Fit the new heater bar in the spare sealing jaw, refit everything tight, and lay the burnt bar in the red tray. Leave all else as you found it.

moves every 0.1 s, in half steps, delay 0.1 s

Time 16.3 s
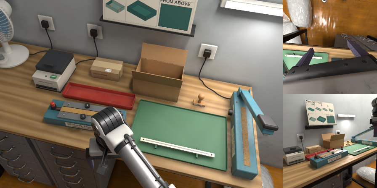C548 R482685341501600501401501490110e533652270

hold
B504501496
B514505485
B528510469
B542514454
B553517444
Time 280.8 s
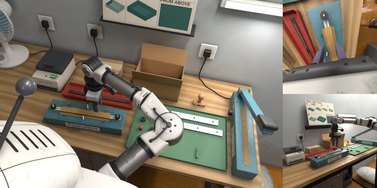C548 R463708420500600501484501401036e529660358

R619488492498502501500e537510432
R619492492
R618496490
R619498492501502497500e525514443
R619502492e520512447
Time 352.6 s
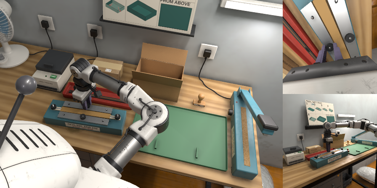C548 R446720429500600501450501413023e518664373

R500500500497620499500
R500500500497620499500
R500500500498620501500e497494499
R499500498498620501500e502512504
R500500500497620499500
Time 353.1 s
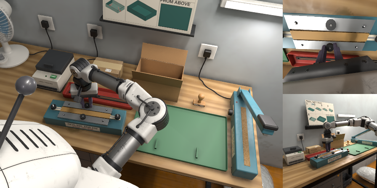C548 R446720429500600500400500499023e517658372

R500500500497620499500
R500500500499620498500e500500500
R500500500499620498500
R500500500499618498500e501506502
R500500500499618498500e499504503
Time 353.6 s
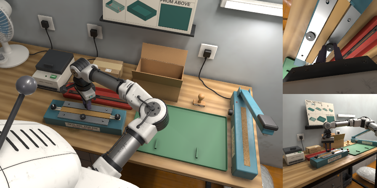C548 R446720429500600500448500586023e517659372

R500500500499620498500
R500500500499614498510
R500500500499576498509
R500500500499524498500
R500500500498460501500e499504503
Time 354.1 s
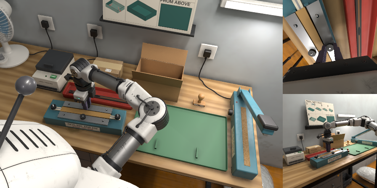C548 R446720429500600501530500596023e516657372

R500500500498412501500
R500500500500386500500
R500500500500380500500e506532508
R499500498500380500500
R500500500501380502500e504524504
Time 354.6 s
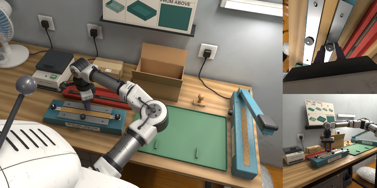C548 R446720429500600500452500588032e517662373

R500502500501380502500
R500500500500380500500e503524505
R499500498500380500500
R498500501500380500500e499522507
R500502500500380500500
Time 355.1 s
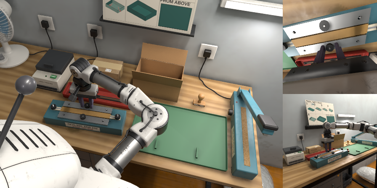C548 R446720429500600500400500503032e518669374

R500500500501380502500e500518504
R500500500501380502500
R500500500500380500500e501514502
R500502500500380500500
R500500500500380500500e501514502
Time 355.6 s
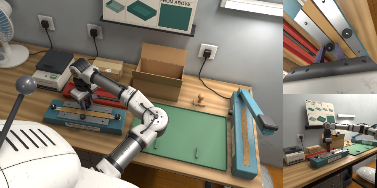C548 R445720429500600500447500415032e518674376

R500500500501380502500
R500500500501380502500e501514502
R500500500500380500500
R500498500500382500500e498494501
R500500500500382500500e499482498
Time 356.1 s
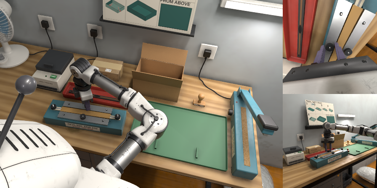C548 R445720429500600500547500412032e518679377

R500500500501380502500e501488497
R500500500501380502500
R500500500501380502500e499514503
R500500500501380502500
R500500500501380502500e497512504
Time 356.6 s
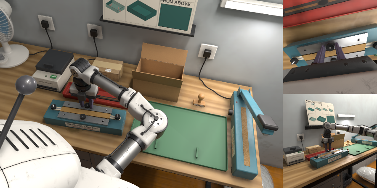C548 R445720429500600500600500495032e518678377

R500502500500380500500
R500500500500388500500e497510504
R500500500500426500500
hold
R500500500500494500500
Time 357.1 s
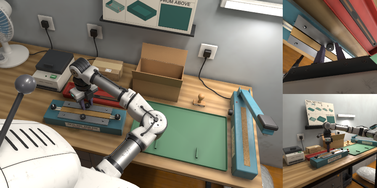C548 R446720429500600500570500571032e518681377

hold
hold
R500500500500502500485
R500500500500510500500
R500500500500548500500e503490496
R500500500500590500500e504464491
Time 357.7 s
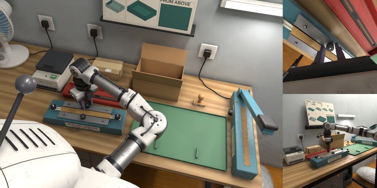C548 R446720429500600500571500570029e518681377

R499500498500614500500e504450489
R499500498500620500500e504456489
R499500498499620498500
R499500498499620498490e498478496
R499500498499618498500
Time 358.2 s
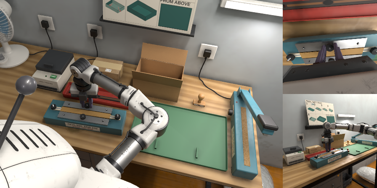C548 R446720429500600500599500487024e518673375

R499500498499620498500e496476497
R499500498499620498500e499472494
R499500498499620498500
R499500498497618499500
R499500498497618499500
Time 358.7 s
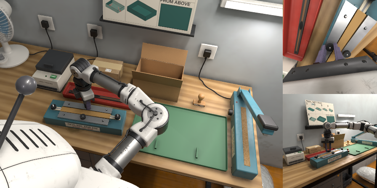C548 R446720429500600501539501408024e518667374

R499500498497620499500
R500500500497620499500e495480498
R500500500497620499500
R500500500497620499500e493468495
R500500500500620500500
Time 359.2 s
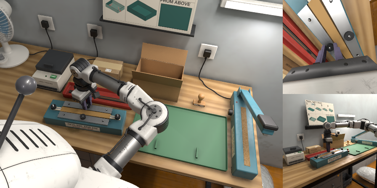C548 R446720429500600500441500419024e518663373

R500500500500620500500
R500500500500620500500
R500500500499618498500e499506503
R500500500497618499500
R500500500499620498500
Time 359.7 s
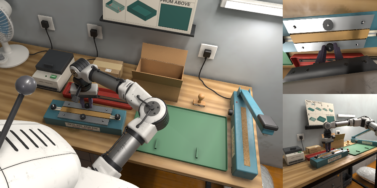C548 R446720429500600500400500509024e517658372

R500500500500620500500e500500500
R500500500499620498500
R500500500499620498500e498498501
R500500500499620498500e501504502
R500500500499620498500
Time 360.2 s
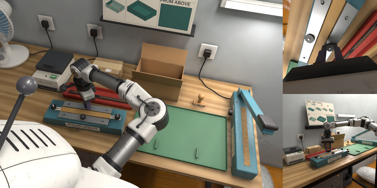C548 R446720429500600500457500590024e517658372

R500500500499612498510
R500500500499574498508
R500500500499524498500
R500500500500462500500
R500500500498412501500e505524506
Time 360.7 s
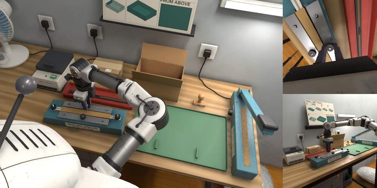C548 R446720429500600500529500596024e516657372

R500500500498386501500
R500502500500380500500e505528506
R500502500501380502500
R499500498501380502500e504526504
R500500500500380500500
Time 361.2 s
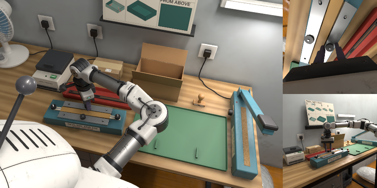C548 R446721429500600500443500582032e518664373

R500500500500380500500e501520506
R500500500500380500500
R500500500501382502500e502520504
R499500498501382502500
R500500500500380500500e500520504
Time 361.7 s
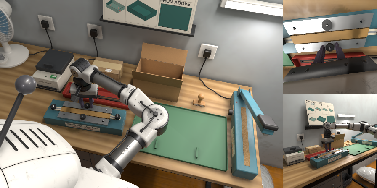C548 R445720429500600500400500493032e518670375

R500500500500380500500
R500502500500380500500e498516505
R500500500501380502500
R500500500501380502500e501514502
R500500500500380500500
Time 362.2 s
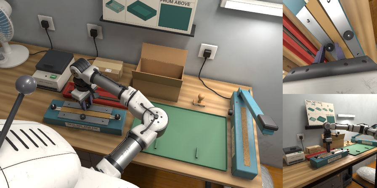C548 R446720429500600500456500410032e518676376

R500500500500388500484
R500500500500428500500e497510504
R500500500500480500500
R500500500502540499500
R500500500500584500500e501486497
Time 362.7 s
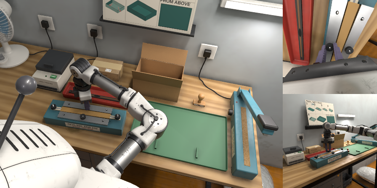C548 R445720429500600500526500403023e518679377

R500500500500608500500
R500500500499612498500e502478495
R500500500499612498490
R500500500499612498500
R499500498499612498500e502478495
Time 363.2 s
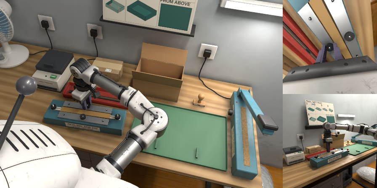C548 R445721429500600500445500417023e518675376

R499500498499612498500
R499500498499612498500
R499500498499612498500e498480496
R499500498500612500500
R499498498500614500500e497474495
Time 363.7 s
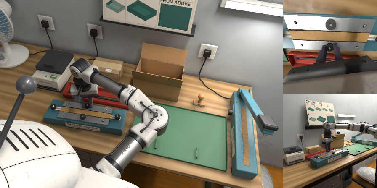C548 R446721429500600500400500498023e518670375

R499498498497614499500
R499498498498610501500e496472496
R500500500500470500500
hold
hold
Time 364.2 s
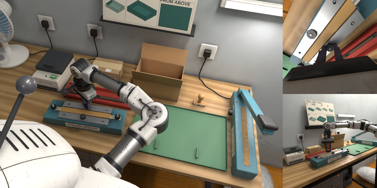C548 R446721429500600500423500563023e518666374

hold
hold
R500500500502496499511
hold
hold
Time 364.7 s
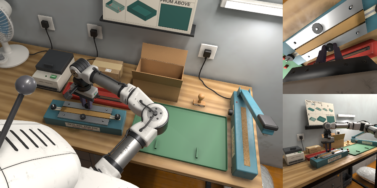C548 R446721429500600501409500542024e518668374

R500500500500498500500
hold
hold
R500488500
R499474498
R498458492
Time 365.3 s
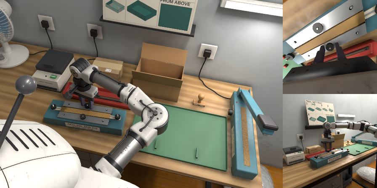C548 R446719429500600501409500541034e518668374

R496452479e501472488
R492466453e510474479
R488488432e519484475
R488506432e521498479
R492516448e513504487
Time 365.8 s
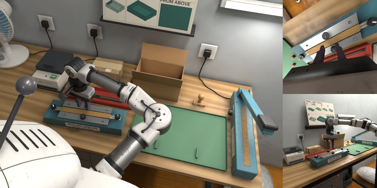C548 R444712419500600501409500541034e520663371

R494520470e508508494
R497518486e504506498
hold
R502504499
R501502502
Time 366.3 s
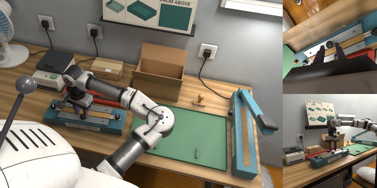C548 R443715413500600501409500541034e522664369

hold
hold
hold
R500510500500502500500
R501520502
R501526502
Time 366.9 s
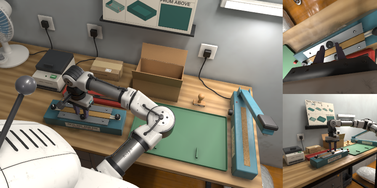C548 R443717414500600501409500542034e522664369

R500520500500500500485
R500512500500502500500
hold
hold
hold
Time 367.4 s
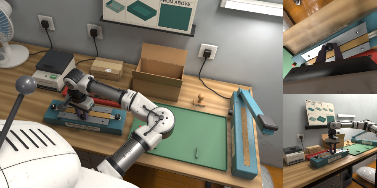C548 R443720414500600501410500543024e523666369

hold
R500500500500500500493
R500500500500500500504
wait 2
R500500500500506500490
R500500500500512500500
R500500500500516500500
R500500500500518500500
R500500500500520500500
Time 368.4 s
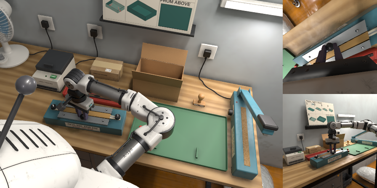C548 R443720414500600501413500549023e523666369

R500500500500498500500
hold
hold
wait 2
R500500500500498500511
hold
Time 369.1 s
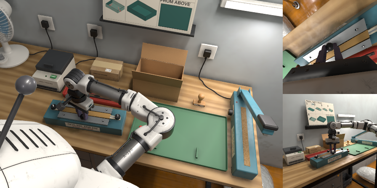C548 R443720414500600501414500551023e523666369

hold
hold
hold
hold
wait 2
R500488500
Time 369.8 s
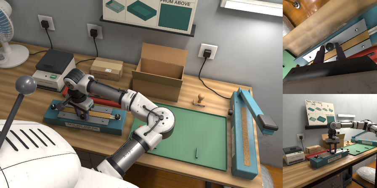C548 R443720414500600501414500550034e523666369

R503474501
R516456501
R538448504500500500495
R570452505e531486455
R596466508e542494441
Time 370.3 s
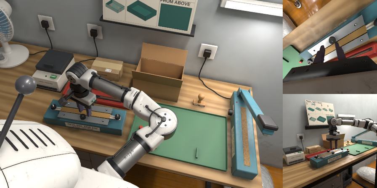C548 R448711414500600501413500550034e524664366

R610482510e546504435
R615492511e542510436
R615498511
R615502511
R615508510
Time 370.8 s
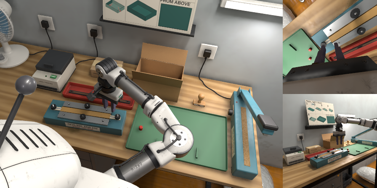C548 R476708417500600501413500550029e535665351

R615514510e525518452
R613520511e521516456
R613526511500500500500e519522462
R608534511e515524468
R603542509
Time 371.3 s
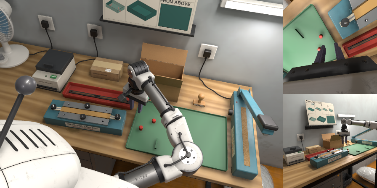C548 R505712420500600500414500550029e541671339

R589552507
R572556506
R549556504
R529550504
R512540501e502514499
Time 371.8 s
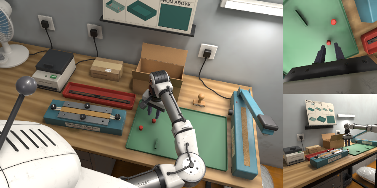C548 R523725422500600500414500550029e544679334

R503526501
R500512500
hold
hold
R500500500
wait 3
R500506500
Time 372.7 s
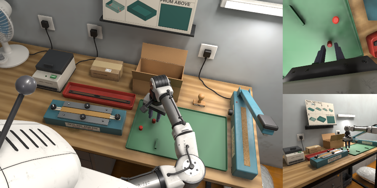C548 R524730422500600500414500550029e544681334

R500514500498502501500
R499522498
R499526498
R500522500
R500516500500500500481
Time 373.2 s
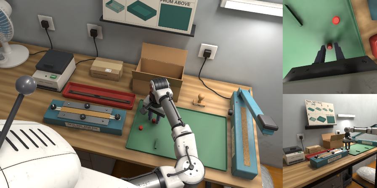C548 R524735422500600500414500551029e544683334

hold
hold
hold
hold
hold
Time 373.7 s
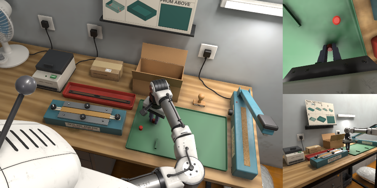C548 R524736422500600500414500551016e544684334

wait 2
R500490500
R500474500
R498450501e498470501
R490432498e496458502
R469418496
R445418492
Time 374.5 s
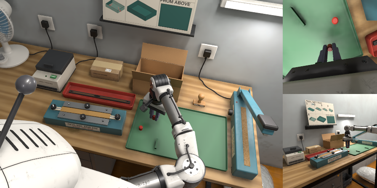C548 R523727422500600500414500551016e544679334

R421428490
R407444489e488466521
R397464487e488470524
R394478486e486476530
R401492485e485486532
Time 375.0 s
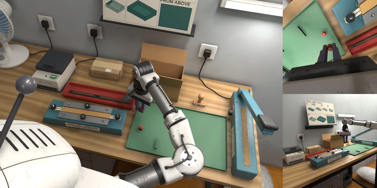C548 R504711419500600500414500551016e541670338

R411500487
R428508489
R445514494
R469518496
R486518498
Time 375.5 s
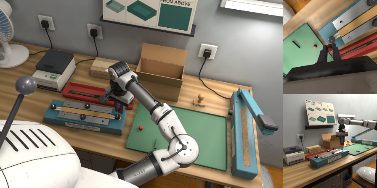C548 R483711416500600500414500551016e538668345

R497512499
hold
hold
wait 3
R500502500
R500506500500502500500
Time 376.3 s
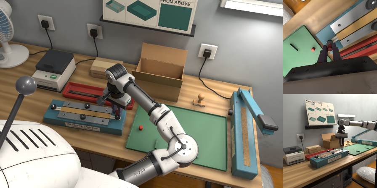C548 R482714416500600500414500551016e538670346

R500510500
R500512500
R500512500
R500512500
R500512500
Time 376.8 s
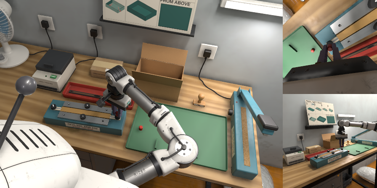C548 R482716416500600500414500552016e539671346

R500512500
R500512500
R500516500
Re500500500
hold
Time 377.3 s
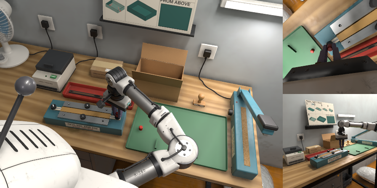C548 R482717416500600500414500552016e539672346

hold
hold
R500504500
R500496500
R499494498
hold
